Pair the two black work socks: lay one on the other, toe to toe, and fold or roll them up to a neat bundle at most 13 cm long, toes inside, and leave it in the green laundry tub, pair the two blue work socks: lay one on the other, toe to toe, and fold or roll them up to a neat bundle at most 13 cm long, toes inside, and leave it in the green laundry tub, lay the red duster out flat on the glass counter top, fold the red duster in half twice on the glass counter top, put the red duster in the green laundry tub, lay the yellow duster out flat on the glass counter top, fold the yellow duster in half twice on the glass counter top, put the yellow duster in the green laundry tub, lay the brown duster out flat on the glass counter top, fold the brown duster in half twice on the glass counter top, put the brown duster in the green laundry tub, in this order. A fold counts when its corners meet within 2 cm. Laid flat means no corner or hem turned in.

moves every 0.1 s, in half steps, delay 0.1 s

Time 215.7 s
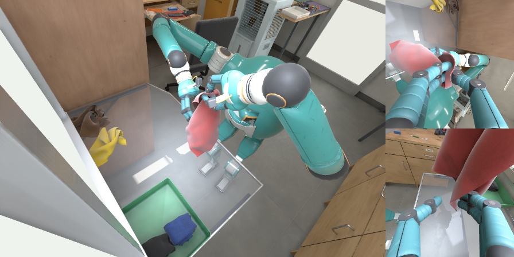C551 R521628366542553426423478440029t500476646i512522646m488523646e475597480 L520582347461567563462426555000t500501645i512495647m488495647e598595306

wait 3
Rt500504500i500497500m500497500
R499502499t500506500i500495500m500495500
R500502497
Rt500506500i500495500m500495500
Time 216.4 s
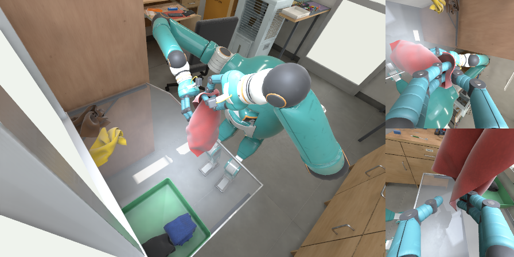C551 R521628366542553426423478440022t500480646i512519646m488520646e475597480 L520582347461567563462426555000t500501645i512495647m488495647e598595306

R500502497t500505500i500495500m500495500
Rt500506500i500495500m500495500
Rt500506500i500495500m500495500
Rt500505500i500495500m500495500
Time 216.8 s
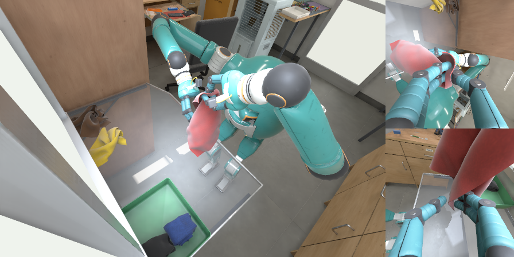C551 R521628365542553426423478440011t500486646i512514647m488515646e475597480 L520582347461567563462426555000t500501645i512495647m488495647e598595306

Rt500506500i500495500m500495500
Rt500505500i500495500m500495500
Rt500506500i500495500m500495500
Rt500506500i500495500m500495500
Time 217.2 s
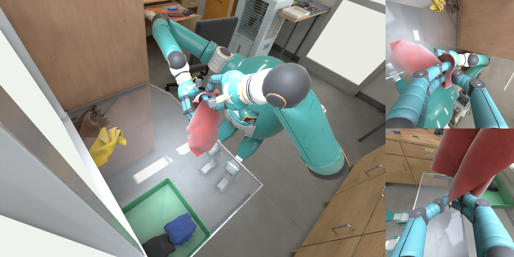C551 R521628365542553426423478440000t500493646i512509647m488509647e475597480 L520582347461567563462426555000t500501645i512495647m488495647e598595306

Ri500494500m500494500
Rt500503499i500493499m500493499
Rt500505497i500496498m500496498
Rt500514493i500490495m500490495
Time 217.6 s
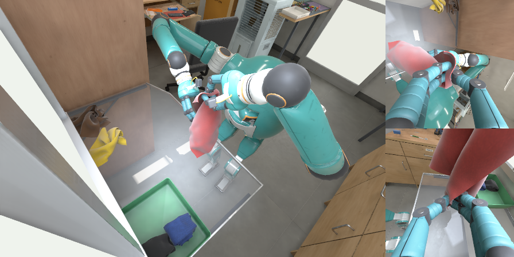C551 R521628365542553426423478440000t500494648i512507648m488506648e475597480 L520582347461567563462426555000t500501645i512495647m488495647e598595306

Rt500522488i500484492m500484492
Rt500527484i500479489m500480489
Rm500481490
hold
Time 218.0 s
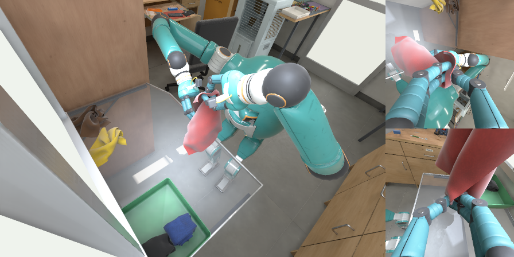C551 R521628365542553426423478440000t500497646i512506647m488504647e475597480 L520582347461567563462426555000t500501645i512495647m488495647e598595306

hold
hold
hold
hold
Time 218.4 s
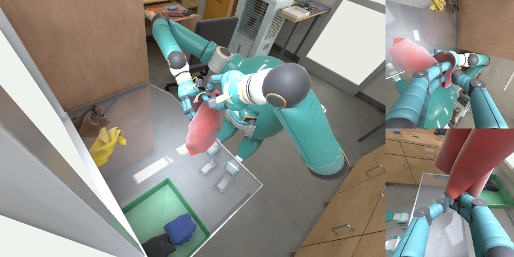C551 R521628365542553426423478440000t500498646i512505647m488504646e475597480 L520582347461567563462426555000t500501645i512495647m488495647e598595306

hold
hold
hold
hold
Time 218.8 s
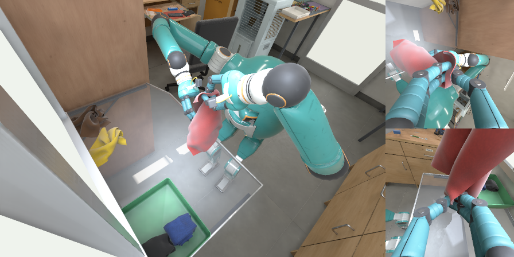C551 R521628365542553426423478440000t500498646i512505647m488504646e475597480 L520582347461567563462426555000t500501645i512495647m488495647e598595306

hold
hold
hold
hold
